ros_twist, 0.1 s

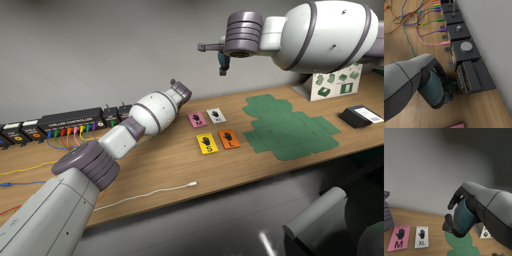R 661 -420 368, 29 -19 -94, 77 -53 35, 6, tips 24 40 133, 26 78 136, 9 54 93. L 830 -228 33, 35 -38 -86, -8 -92 37, 0, tips 25 -43 133, 27 -71 136, 9 -56 78. Base. Head -27 47. Camera 181 -36 655, 61 -31 -73, -45 -89 0

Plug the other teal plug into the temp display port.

right_twist: {linear: {x: 0.000, y: 0.000, z: 0.000}, angular: {x: 0.00, y: 0.00, z: 0.00}}
right_gripper: {position: 0.006}
right_thumb: {thumb_x: 0.000, thumb_y: 0.000, thumb_z: 0.000}
right_index: {index_x: 0.000, index_y: 0.000, index_z: 0.000}
right_middle: {middle_x: 0.000, middle_y: 0.000, middle_z: 0.000}
left_twist: {linear: {x: 0.023, y: -0.004, z: -0.003}, angular: {x: 0.00, y: 0.00, z: 0.00}}
left_gripper: {position: 0.000}
left_thumb: {thumb_x: 0.000, thumb_y: 0.000, thumb_z: 0.000}
left_index: {index_x: 0.000, index_y: 0.000, index_z: 0.000}
left_middle: {middle_x: 0.000, middle_y: 0.000, middle_z: 0.000}
cmd_vel: {linear: {x: 0.000, y: 0.000}, angular: {z: 0.00}}
head: {pan: 0.00, tilt: 0.00}
